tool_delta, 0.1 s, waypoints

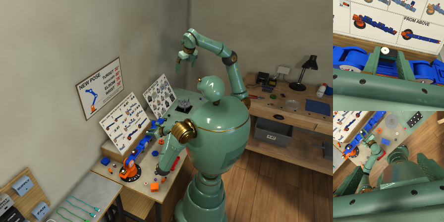R 109 637 1236, -11 98 16, 83 0 56, 110. L -146 1176 1242, -82 42 39, 43 0 90, 33. Base. Camera 1354, -1 62 79, 100 1 0

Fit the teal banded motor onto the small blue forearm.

R499500500499499500500 L488500505499498502468 B500500500
